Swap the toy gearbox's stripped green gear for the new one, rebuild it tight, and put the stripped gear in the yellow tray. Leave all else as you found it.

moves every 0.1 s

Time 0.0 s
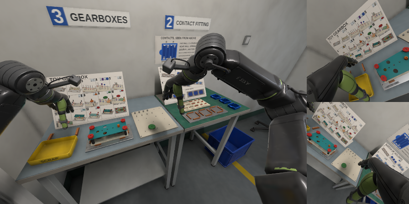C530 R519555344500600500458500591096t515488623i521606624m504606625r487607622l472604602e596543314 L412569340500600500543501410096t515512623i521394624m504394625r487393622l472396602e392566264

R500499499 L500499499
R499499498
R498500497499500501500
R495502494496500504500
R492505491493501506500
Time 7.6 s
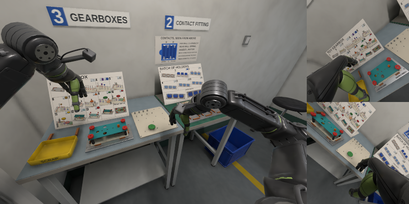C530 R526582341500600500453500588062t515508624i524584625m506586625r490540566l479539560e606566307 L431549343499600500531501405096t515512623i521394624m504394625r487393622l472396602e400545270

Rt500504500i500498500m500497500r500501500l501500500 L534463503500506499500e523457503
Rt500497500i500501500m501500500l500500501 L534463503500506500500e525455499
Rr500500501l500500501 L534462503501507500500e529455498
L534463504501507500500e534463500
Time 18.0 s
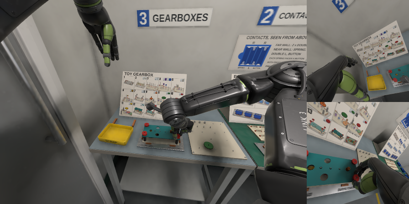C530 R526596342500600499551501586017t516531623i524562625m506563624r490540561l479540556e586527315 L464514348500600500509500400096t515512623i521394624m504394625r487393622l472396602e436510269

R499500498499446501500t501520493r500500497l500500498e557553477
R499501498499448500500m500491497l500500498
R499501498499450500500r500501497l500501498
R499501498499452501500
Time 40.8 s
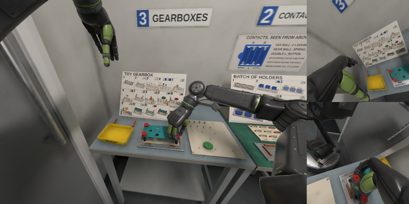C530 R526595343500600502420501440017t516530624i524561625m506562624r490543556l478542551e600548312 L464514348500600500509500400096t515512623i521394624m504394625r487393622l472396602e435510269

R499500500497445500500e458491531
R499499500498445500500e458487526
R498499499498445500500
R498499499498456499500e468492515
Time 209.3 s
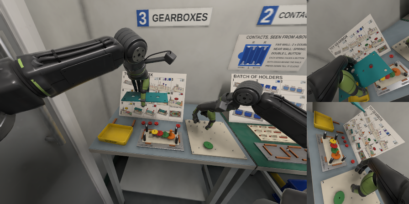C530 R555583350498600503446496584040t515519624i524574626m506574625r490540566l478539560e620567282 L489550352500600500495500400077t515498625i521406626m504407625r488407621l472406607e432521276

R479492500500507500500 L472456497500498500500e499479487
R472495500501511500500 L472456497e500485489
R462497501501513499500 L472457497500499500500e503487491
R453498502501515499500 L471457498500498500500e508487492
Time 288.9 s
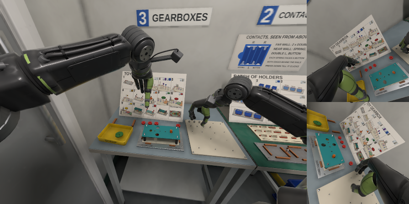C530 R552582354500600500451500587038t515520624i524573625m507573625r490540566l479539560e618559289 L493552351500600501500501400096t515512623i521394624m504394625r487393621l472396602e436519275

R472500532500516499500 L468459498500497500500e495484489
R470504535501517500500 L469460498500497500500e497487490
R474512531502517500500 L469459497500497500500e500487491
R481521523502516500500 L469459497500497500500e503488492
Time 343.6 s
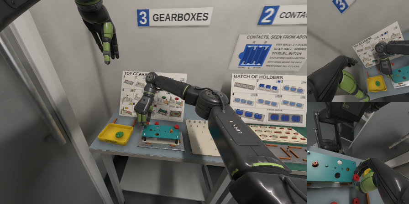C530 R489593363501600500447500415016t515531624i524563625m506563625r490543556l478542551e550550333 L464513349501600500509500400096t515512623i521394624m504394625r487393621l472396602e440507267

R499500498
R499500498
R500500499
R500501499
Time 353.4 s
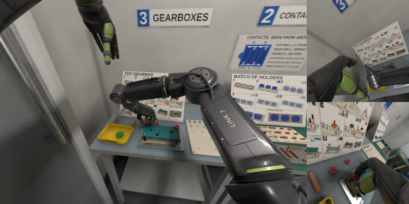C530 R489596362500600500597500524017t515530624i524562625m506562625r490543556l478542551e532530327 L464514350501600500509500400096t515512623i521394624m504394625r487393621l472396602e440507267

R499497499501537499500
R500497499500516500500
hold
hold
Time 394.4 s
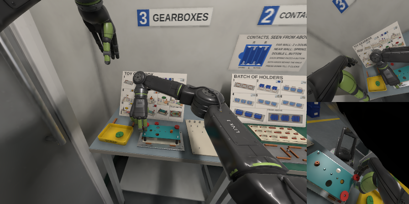C530 R487590348499600500498500400016t514532624i524562625m506563625r490542556l478542551e545549333 L464513349501600500509500400096t515512623i521394624m504394625r487393621l472396602e440507267

R500507494500487499500e492498499
R500505497500493499500
hold
hold
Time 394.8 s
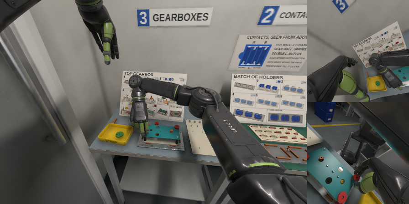C530 R487592347500600500510500401016t514532624i524562625m506563625r490542556l478542551e543548333 L464513349501600500509500400096t515512623i521394624m504394625r487393621l472396602e440507267

hold
R500500499
R500501499
R500501499
R500501499
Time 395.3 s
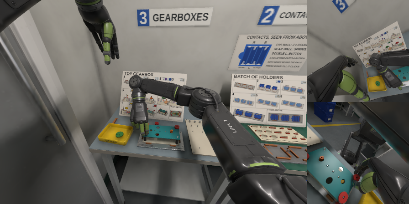C530 R488593347500600500510500401016t514532624i524562625m506563625r490542556l478542551e543549333 L464513349501600500509500400096t515512623i521394624m504394625r487393621l472396602e440507267

hold
R500500498
R499500498
R499500499
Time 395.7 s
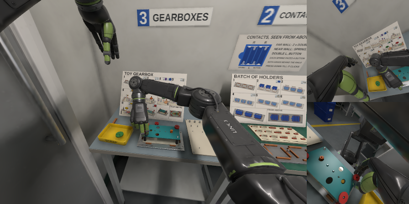C530 R487594347500600500510500400016t514532624i524562625m506563625r490542556l478542551e543549333 L464513349501600500509500400096t515512623i521394624m504394625r487393621l472396602e440507267

R500500499
R500501498
R500501498t503520493r500501500
R500501499
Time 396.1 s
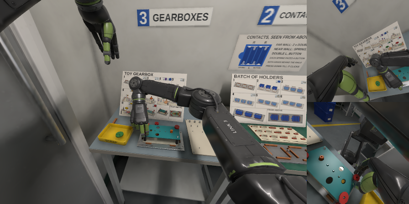C530 R488594347500600500510500400016t514532624i524562625m506563625r490543556l478542551e544550333 L464513349501600500509500400096t515512623i521394624m504394625r487393621l472396602e440507267

hold
R499501499
hold
hold
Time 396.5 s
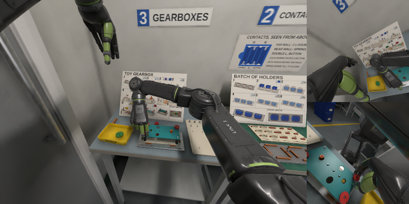C530 R487595347500600500510500400016t515532624i524562625m506563625r490543556l478542551e543550333 L464513349501600500509500400096t515512623i521394624m504394625r487393621l472396602e440507267

R500499498500501500500
R500499498500506500500t503519494i498490497
R500499499500515500500
R500499499501531500500t503518494e526501500
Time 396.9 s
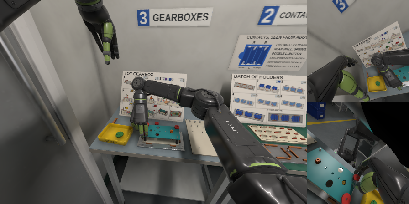C530 R488595347500600500493500400016t515532624i523563625m506563625r490543556l478542551e546550333 L464513349501600500509500400096t515512623i521394624m504394625r487393621l472396602e440507267

R500499498501545500500t502517494i499490497m500490496
R500499498501552500500e549498494
R500499498501553500500i499491497
R500499498501553500500e548494487
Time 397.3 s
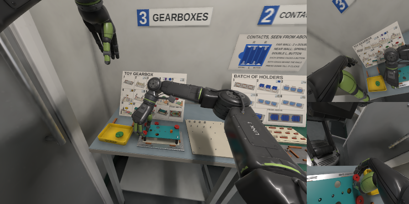C530 R488594347501600500433500426017t514531624i524562625m507563625r490543556l478542550e565549331 L464513349501600500509500400096t515512623i521394624m504394625r487393621l472396602e440507267

R500499498501553500500
R499499498501550500500
R499499498501546500500e527483485
R499499498501543500500
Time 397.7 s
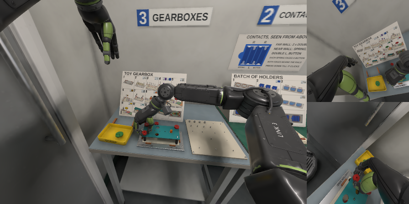C530 R487594347500600499400500499017t514531624i524562625m507563625r490543556l478542551e581544325 L464513349501600500509500400096t515512623i521394624m504394625r487393621l472396602e440507267

R500499498502541499500
R500499499502539499500e504480492
R500499499501538500500t504517495i498493498m499491496
R500499499501538500500e493492501
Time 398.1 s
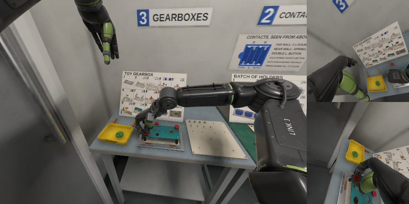C530 R488594347500600499416500554017t514531624i524562625m507563625r490543556l478542550e583536321 L464513350501600500509500400096t515512623i521394624m504394625r487393621l472396602e440507267

R499499499502539499500e488505508
R499499499502544499500
R499499499502549499500
R499498499502552499500
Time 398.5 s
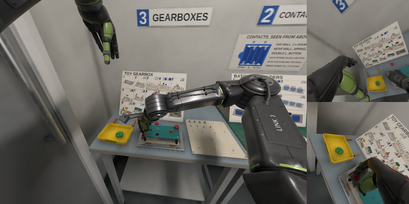C530 R487594346500600499459501591017t515531624i524563625m506563625r490543556l478542551e574535325 L464513350501600500509500400096t515512623i521394624m504394625r487393621l472396602e440507267

R499499499502553500500
R499499499501553500500e448486506
R500498500501553499500
R500499499501553498500e449486498
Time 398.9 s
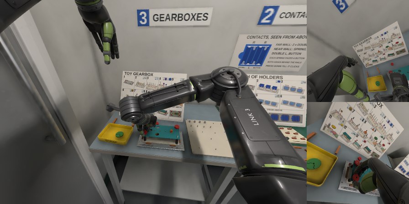C530 R487595346499600499536501593017t515531624i524562625m506563625r490543556l478542550e553530328 L464513350501600500509500400096t515512623i521394624m504394625r487393621l472396602e440507267

R500499499501553499500e451482493
R500498499502553499500e456484490
R501499499501553499500e461489490
R501499499501553499500e469498493
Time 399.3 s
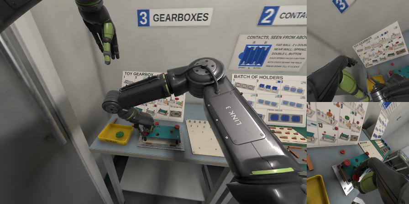C530 R487595346500600499592500539017t515531624i524562625m506563625r490543556l478542550e534524324 L464514349501600500509500400096t515512623i521394624m504394625r487393621l472396602e440507267

R501498499501550499500
R501499499501532500500
R501499500501512500500
R501499499
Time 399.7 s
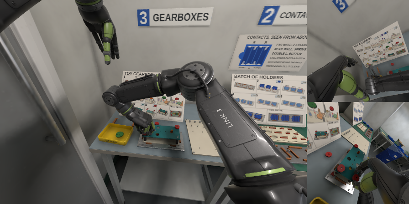C530 R487595346500600500600500490017t515531624i524562625m506563625r490543556l478542550e529526324 L464513349501600500509500400096t515512623i521394624m504394625r487393621l472396602e440507267

hold
hold
R500499499499493500500t501511497i499495498m500495498
R500499499499483500500t500503500i500499500m500499500
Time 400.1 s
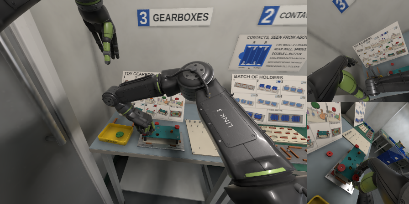C530 R487595346500600499600500497017t516531624i524563625m506563625r490543556l478542550e529526324 L464513349501600500509500400096t515512623i521394624m504394625r487393621l472396602e440507267

R501498499500468500500t500498500i500501500m500501500
R501498499499455500500t500497500i500503500m500504500e516486496
R500498499499449500500t500496500i500505500m500505500
R500499498499447500500m500504500
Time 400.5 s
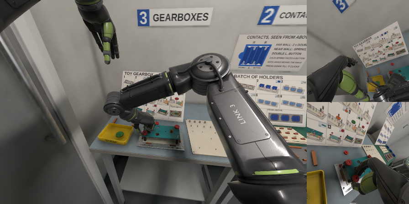C530 R487595346500600500585500552025t516526624i524566625m506566625r490543556l478542550e536521323 L464513349501600500509500400096t515512623i521394624m504394625r487393621l472396602e441507267

R500498498499447501500e537491499
R500498498498448501500t499499500i500502500m500501500r500498504l501498504
R500498498498448500500m500501500r500499503l500499503
R500499499499448500500r500498507l501498505e551507498
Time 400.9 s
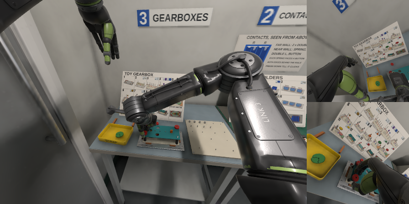C530 R487594346500600499521501598029t515525624i524569626m506569625r490542559l478541553e554520323 L464514350501600500509500400096t515512623i521394624m504394625r487393621l472396602e440507267

R499499499499448501500r500500504l500499503
R500499498498448501500r500500504e552518495
R500499498498452501500r500500502l500500502
R500499499499456501500r500500502
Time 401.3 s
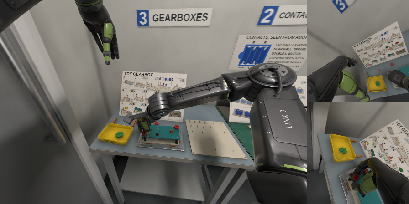C530 R487594346501600499448501585029t515525624i524569626m506569625r490541564l478539557e575526321 L464514350500600500509500400096t515512623i521394624m504394625r487393621l472396602e440507267

R499499500499459501500r500500502l501500502
R499499500498461501500e518514497
R500499500498463501500r500499501l501500501e511518501
R500498499499463501500l500500501
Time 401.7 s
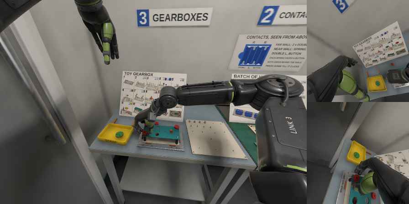C530 R487593346500600500406500535029t515525624i524569626m506569625r490541566l479539559e583534320 L464513350501600500509500400096t515512623i521394624m504394625r487393621l472396602e440507267

R500499499499462501500
R500499499499461500500
R499499499499458500500
R499499499499454501500
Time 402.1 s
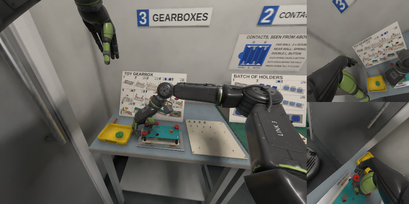C530 R487594347501600500403500476029t515525624i524569626m506569625r490540566l478539559e580542325 L464513350501600500509500400096t515512623i521394624m504394625r487393621l472396602e440507267

R499500500499450501500e466512516
R499500500499448501500
R499499499499447501500
R499499499499447500500e448503511
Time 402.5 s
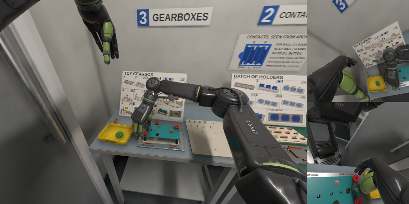C530 R487594346499600499447499415029t515525624i524569626m506569625r490540566l478539559e563548331 L464513349501600500509500400096t515512623i521394624m504394625r487393621l472396602e440507267

R499499500500447500500
R499499500500447500500
R500500499500461499500e465500500
R500500499501482498500
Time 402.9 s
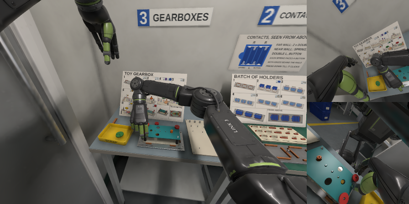C530 R487595346499600499509499400029t515525624i524569626m506569625r490540566l478539559e545548333 L464514349501600500509500400096t515512623i521394624m504394625r487393621l472396602e440507267

hold
hold
Rt500501500i500498500m500499500
R500498499500501500500t500505500i500494500m500495500
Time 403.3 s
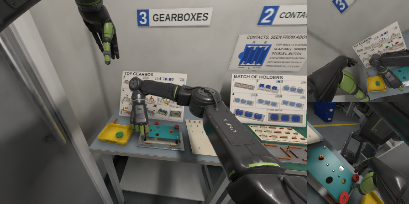C530 R487595346500600500510500401029t515525624i524569626m506569625r490540566l478539559e543548333 L464513349500600500509500400096t515512623i521394624m504394625r487393621l472396602e440507267

hold
R501499500501502500500t500505500i500494500m500495500
R501499499501503500500t500501500i500499500m500499500
R500499499500506500500t501507498i499496499m500497499r500500499l501500499
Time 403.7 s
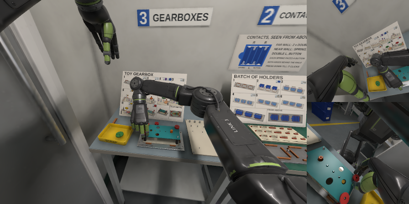C530 R488595347500600500507500400020t515529625i524563626m506564625r490540566l478539559e544548333 L464513349501600500509500400096t515512623i521394624m504394625r487393621l472396602e440507267

R500499499500510500500t502515495i499493497m500494497r500500497l501500497
R500499499501521500500t502518494i499492497m500492497
R500499498501532500500r500500497l501500497e528498499
R500499498501543500500i498491498m499491497r500500497
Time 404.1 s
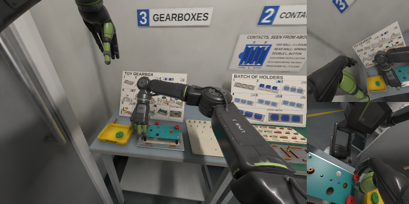C530 R488595347500600500469500405017t514531624i524562625m507564625r490540562l479539556e552548333 L464514349501600500509500400096t515512623i521394624m504394625r487393621l472396602e440507267

R500499498501551499500t503517495l500500498
R500498498501554500500r500500497l500500498e551494488
R500499498501555500500
R500499498502554500500r500501497l500501498
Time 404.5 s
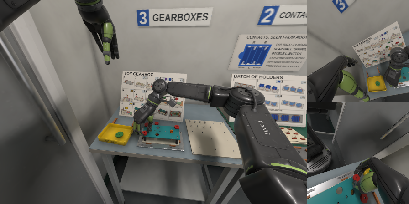C530 R488594347501600500410500457017t514531624i524562626m506563625r490540559l479540554e572546328 L464513349501600500509500400096t515512623i521394624m504394625r487393621l472396602e440507267

R500499498502552500500e534482482
R500499498501547500500
R500499498501541500500r500501498l500501499e512477487
R500499499502538499500
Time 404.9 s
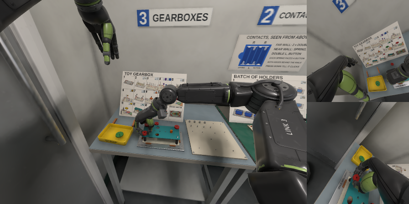C530 R488594347500600499402500522017t515531624i524562626m506563625r490541557l478541552e583537322 L464514350501600500509500400096t515512623i521394624m504394625r487393621l472396602e439507267

R500499499502537499500
R500499499502536499500i498491497r500502499l500501499e496487497
R500499499502536499500e493498503
R500499499501540499500e487509510
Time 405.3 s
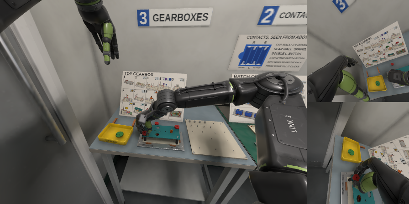C530 R488594346500600500423500563017t515532624i523563626m506563625r490543556l478542551e581532320 L464513350501600500509500400096t515512623i521394624m504394625r487393621l472396602e440507267

R499499499501545500500e477505513
R499499499502549500500
R499498499502552499500
R499499500502554499500e445484508
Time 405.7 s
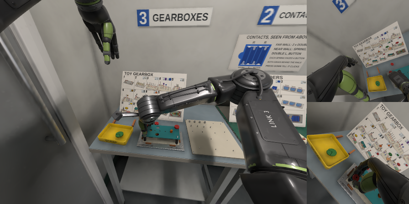C530 R487594346499600500493500600017t516532624i523563626m506563625r490543556l478542551e567530326 L464513350501600500509500400096t515512623i521394624m504394625r487393621l472396602e440507267

R500499499502555499500e444483503
R500498499501555499500
R500499500501555499500t500516495i499490497e452496500
R501499500501555499500e455493496
